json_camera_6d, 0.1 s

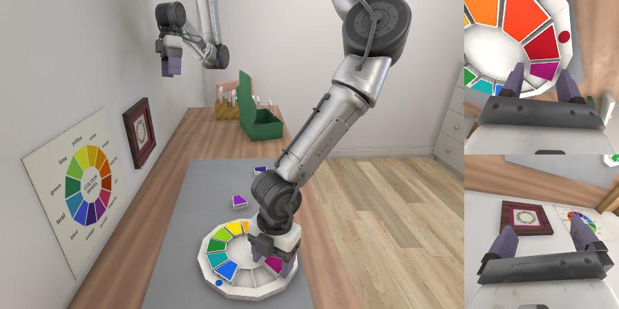R -200 -270 872, -4 98 18, 42 18 -89, 94. L 88 228 574, 4 89 45, 79 25 -56, 58. Base. Camera 514, -4 -89 -45
{"right": {"position": [-0.200, -0.270, 0.872], "rotation": [0.908, -0.040, 0.416, 0.416, 0.184, -0.891], "gripper": 0.094}, "left": {"position": [0.088, 0.228, 0.574], "rotation": [0.608, -0.381, 0.697, 0.793, 0.247, -0.557], "gripper": 0.058}, "base": [0.000, 0.000, 0.000]}

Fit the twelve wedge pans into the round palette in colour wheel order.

{"right": {"position": [-0.200, -0.270, 0.872], "rotation": [0.908, -0.040, 0.416, 0.416, 0.184, -0.891], "gripper": 0.094}, "left": {"position": [0.084, 0.207, 0.573], "rotation": [0.622, -0.377, 0.687, 0.782, 0.254, -0.569], "gripper": 0.058}, "base": [0.000, 0.000, 0.000]}
